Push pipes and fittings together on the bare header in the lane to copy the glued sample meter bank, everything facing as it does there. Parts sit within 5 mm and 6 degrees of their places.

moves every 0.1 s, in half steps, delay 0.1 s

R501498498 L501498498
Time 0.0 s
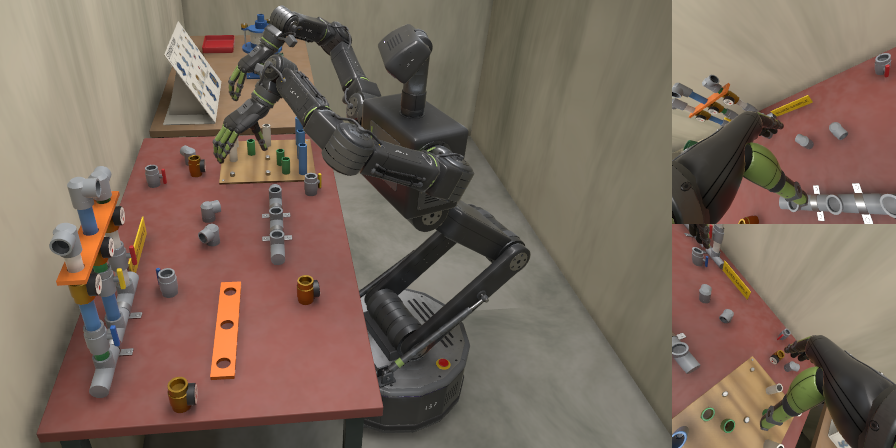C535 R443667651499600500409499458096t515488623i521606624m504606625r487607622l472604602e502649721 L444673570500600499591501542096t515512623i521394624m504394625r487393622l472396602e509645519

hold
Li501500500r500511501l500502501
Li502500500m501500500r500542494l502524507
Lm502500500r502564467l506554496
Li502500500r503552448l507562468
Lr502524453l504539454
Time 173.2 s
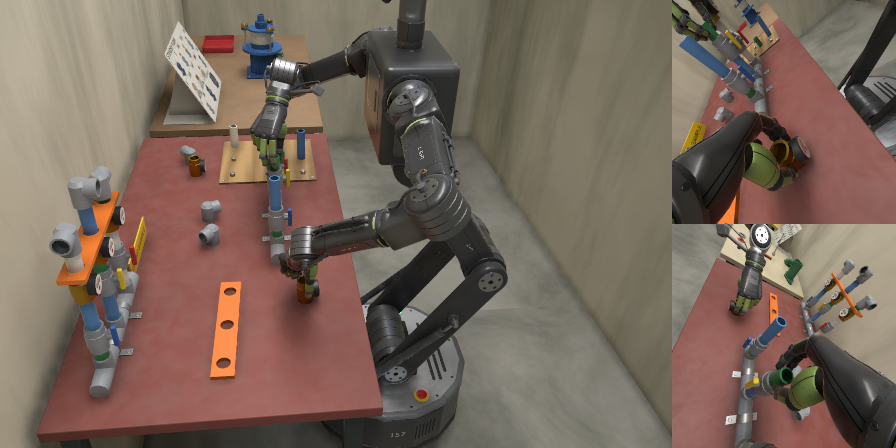C535 R463682576501600497464497407023t515529624i524566625m506567625r490543556l478542551e471666670 L486724501501600500524500403037t515478624i523427625m506426625r490460565l479461559e544634450

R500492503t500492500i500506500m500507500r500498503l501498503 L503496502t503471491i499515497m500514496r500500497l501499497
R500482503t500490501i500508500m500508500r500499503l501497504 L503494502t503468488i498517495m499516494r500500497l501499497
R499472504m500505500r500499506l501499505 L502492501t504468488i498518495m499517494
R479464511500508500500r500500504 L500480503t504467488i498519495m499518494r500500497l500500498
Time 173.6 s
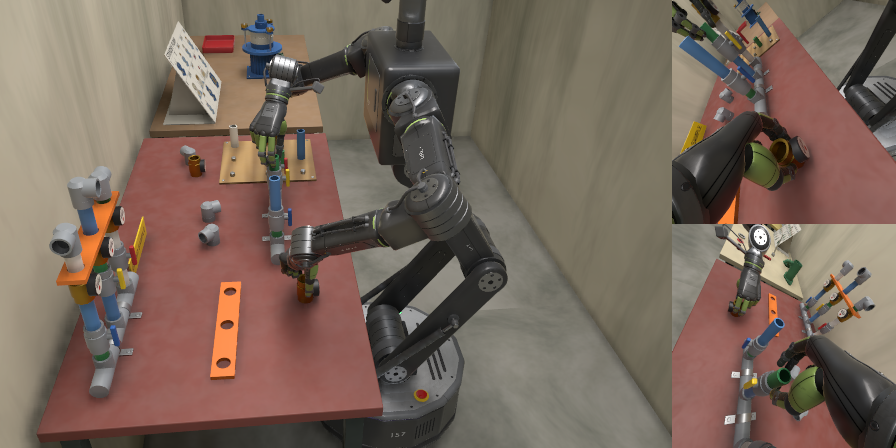C535 R463680576501600497464497407039t515521624i524573625m506575625r490542559l479539554e471665670 L486723501501600500524500403033t515475624i524428625m506427624r490460561l479460555e545634450

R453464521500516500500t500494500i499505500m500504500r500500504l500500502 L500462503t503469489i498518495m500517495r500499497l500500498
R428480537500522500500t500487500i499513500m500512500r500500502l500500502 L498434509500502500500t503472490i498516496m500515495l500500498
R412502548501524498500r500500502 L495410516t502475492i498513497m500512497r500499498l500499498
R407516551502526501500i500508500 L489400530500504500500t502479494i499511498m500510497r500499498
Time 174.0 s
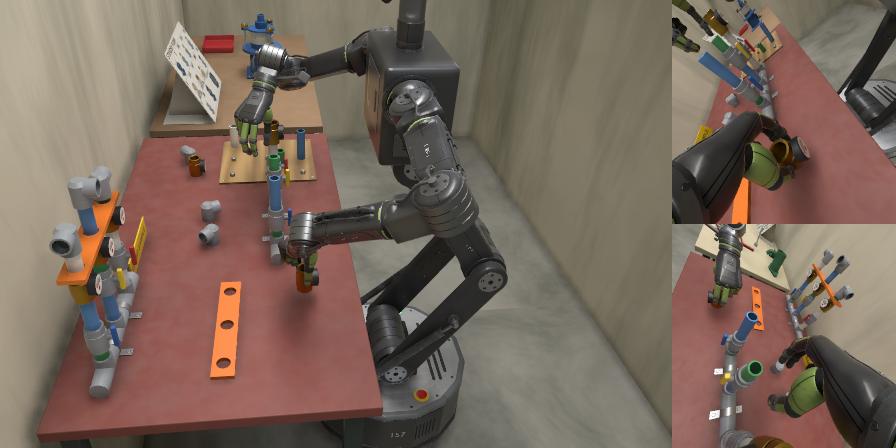C535 R451675582500600497453497412057t515511625i523583625m506583625r490541564l478539558e469661672 L486713502500600500523500403033t515476624i524428625m506428624r490459558l479460553e548632450

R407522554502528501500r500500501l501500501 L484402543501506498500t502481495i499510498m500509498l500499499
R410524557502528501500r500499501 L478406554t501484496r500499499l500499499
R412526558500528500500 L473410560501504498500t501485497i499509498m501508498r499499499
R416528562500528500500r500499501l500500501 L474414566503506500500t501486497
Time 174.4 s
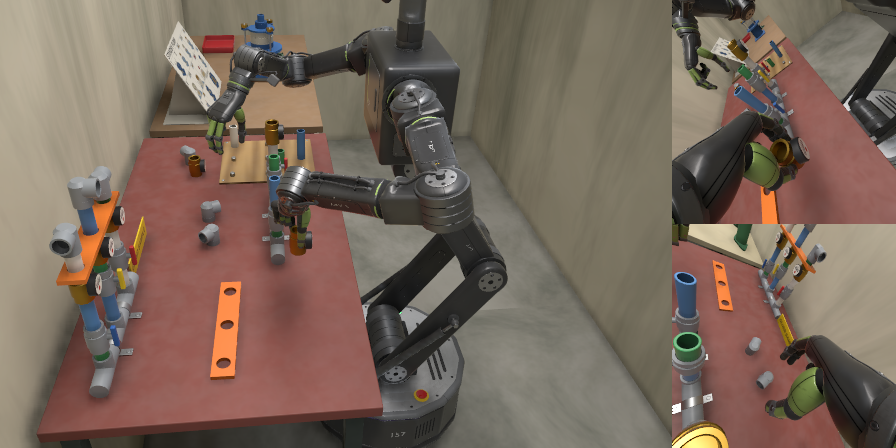C535 R430680593500600498436499423067t515506624i524588625m506588625r490541565l479539559e472660677 L481693512501600500520500402033t515476624i524428625m505427625r490458557l478459551e547631450

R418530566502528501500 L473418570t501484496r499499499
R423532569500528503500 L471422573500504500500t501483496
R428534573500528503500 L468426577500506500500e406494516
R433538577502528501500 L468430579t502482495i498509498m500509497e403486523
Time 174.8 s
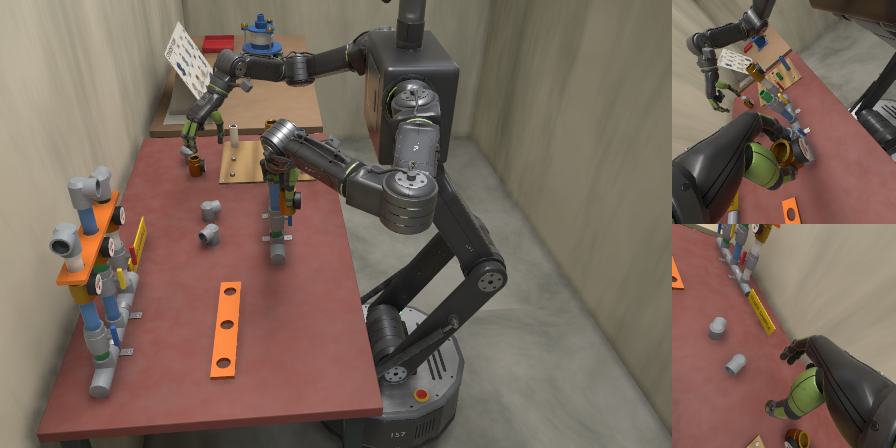C535 R412687608500600498421499438067t515506624i524588625m506588625r490540566l479539560e475661681 L474676527501600501517501401034t515477624i524429625m506427625r489457556l478458551e532632451

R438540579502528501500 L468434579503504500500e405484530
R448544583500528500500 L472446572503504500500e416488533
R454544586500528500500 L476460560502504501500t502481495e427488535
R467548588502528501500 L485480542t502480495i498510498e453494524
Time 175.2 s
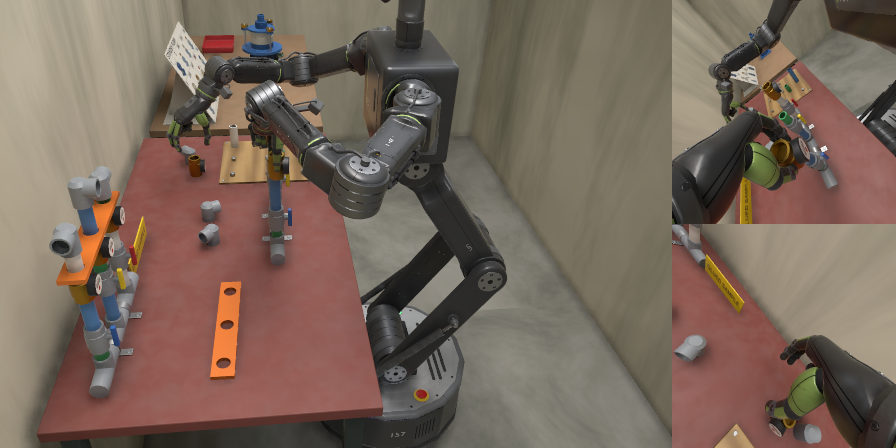C535 R399697625500600499410500456067t515506624i524588625m506588625r490540566l479539560e478662684 L467663543501600502514502401033t515477624i524429625m506428625r489457556l478458551e512629457

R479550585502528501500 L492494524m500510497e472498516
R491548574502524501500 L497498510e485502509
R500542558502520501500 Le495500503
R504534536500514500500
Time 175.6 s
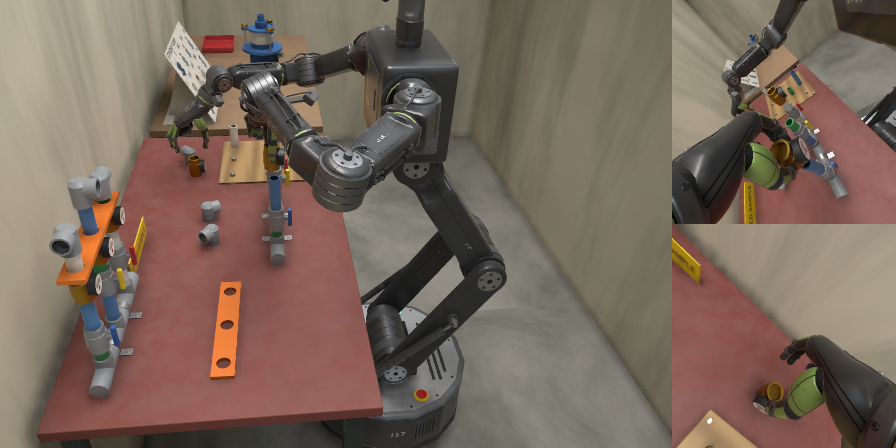C535 R394708643500600500403500474067t515506624i524588625m506588625r490540566l479539560e483664688 L465662548501600502513502401033t515477624i524429625m506428625r489457556l478458551e505628461

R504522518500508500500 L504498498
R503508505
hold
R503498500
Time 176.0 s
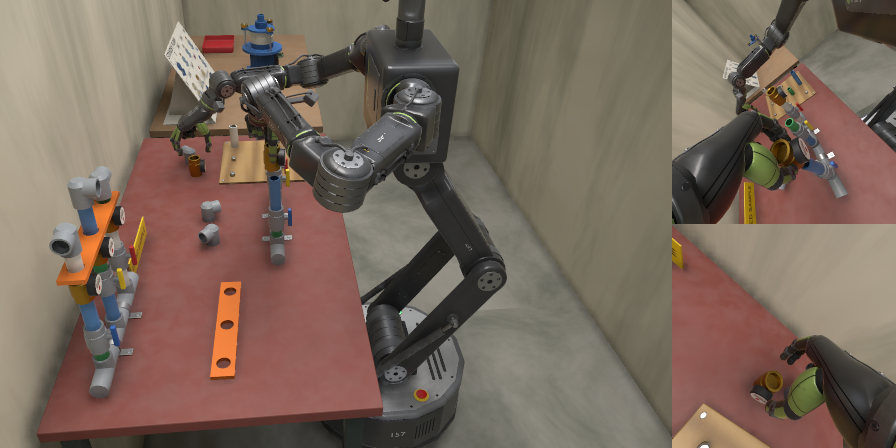C535 R395712647500600500402500479067t515506624i524588625m506588625r490540566l479539560e485665689 L465662548501600502513502401033t515477624i524429625m506428625r489457556l478458551e505628460

hold
Lt501481495m500509497
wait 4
R502496497 L501498498
L502498497
hold
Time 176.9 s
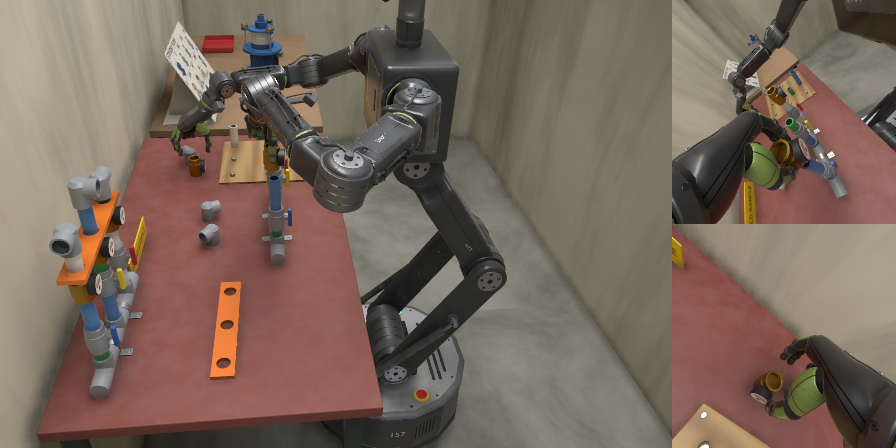C535 R395712646500600500402500479067t515506624i524588625m506588625r490540566l479539560e485665689 L465662547501600502513502401033t515477624i524429625m506428625r489457556l478458551e505628460

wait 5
R503500500500502500500
R503504500500504500500
R503508500500506500500
R504510501500506500500
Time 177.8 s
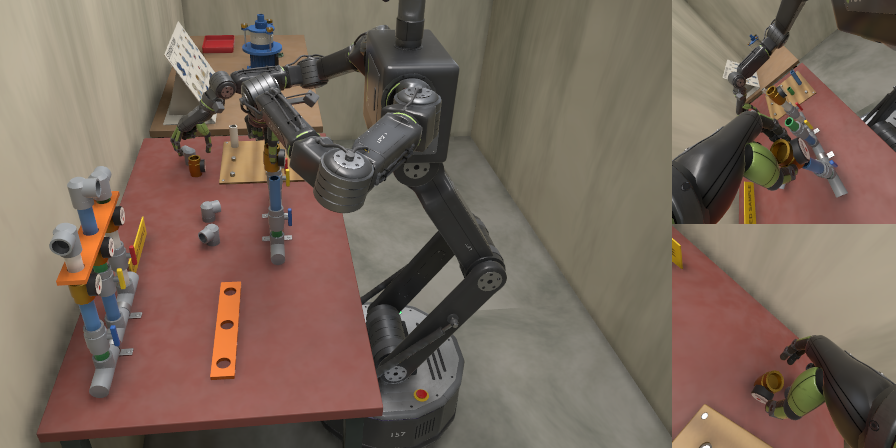C535 R395713646500600500402500481067t515506624i524588625m506588625r490540566l479539560e485666689 L465662547501600502513502401033t515477624i524429625m506428625r489457556l478458551e506629460

R504508501500506500500 L503500500
R503508500502506501500 L504504501500498497500
R503508500502506501500 L504508501500496497500
R504508501500506500500 L504508501500494497500
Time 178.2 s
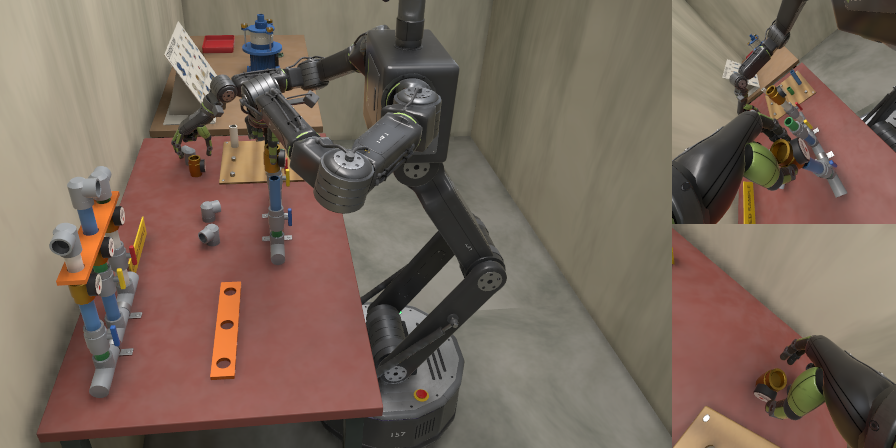C535 R395715646500600500401500485067t515506624i524588625m506588625r490540566l479539560e486667688 L465663547502600502514502401033t515477624i524429625m506428625r489457556l478458551e506629460

R504508501500506500500 L504508501500494497500
R503508500 L504506501500496497500
R502508501 L504508498500496497500
R502508501 L504508498500494497500
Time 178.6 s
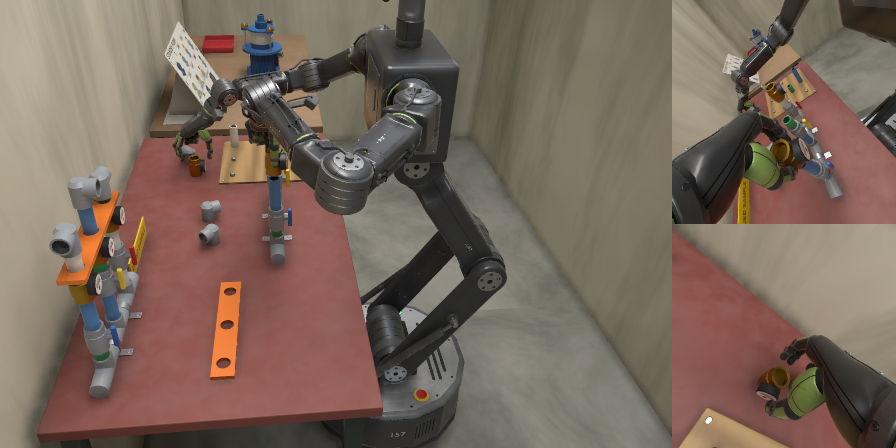C535 R396718647500600500401500489067t515506624i524588625m506588625r490540566l479539560e486668688 L466665547504600502517501402033t515477624i524429625m506428625r489457556l478458551e506629460

R503508500 L503508500
R501508498 L504508501
R501508498t500504500i500498500m500498500 L504508501
R503508500t500511500i500494500m500495500r500500498l500500498 L503506500
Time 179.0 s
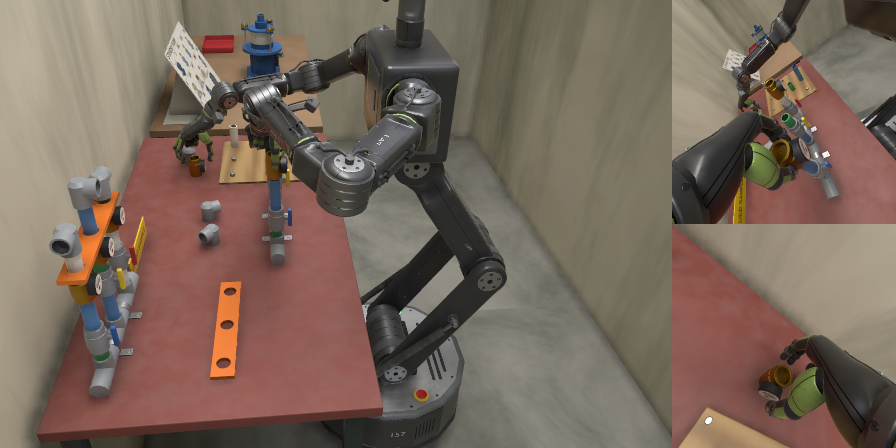C535 R396720647500600500401500489067t515506624i524588625m506588625r490540566l479539560e486669687 L466667547505600502520501402033t515477624i524429625m506428625r489457556l478458551e506630460

R503508500t500505500i500497500m500498500r501500500l501500500 L500506500
R503510500t501518498i500490500m500491499r500500498l500500498 L502508501
R502510501t500498500i500499500m500499500r500500501l500500501 L503508500
R502508501 L503506500
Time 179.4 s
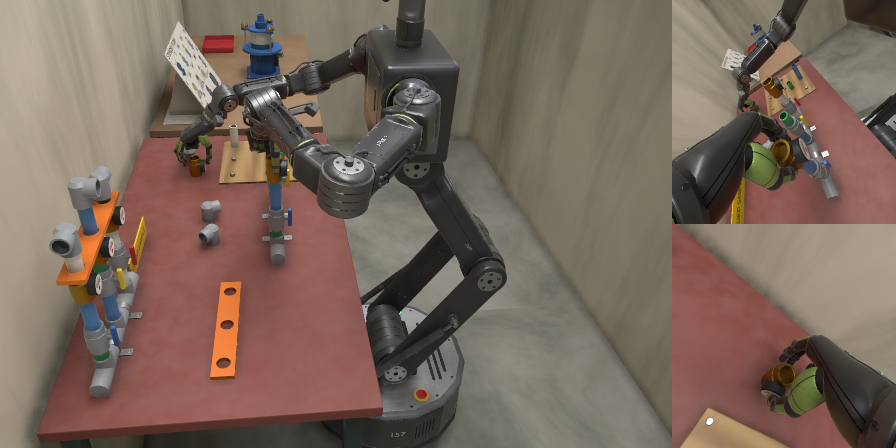C535 R396722647500600500401500489053t515515624i524582625m506583625r490540565l479539559e487670687 L466670547505600502520501402033t515477624i524429625m506428625r489457556l478458551e506631460

R502508501t499491501i500504500 L503506500
R501508498i500502500 L503508500
R501506498t500499500 L503508500
L503506500
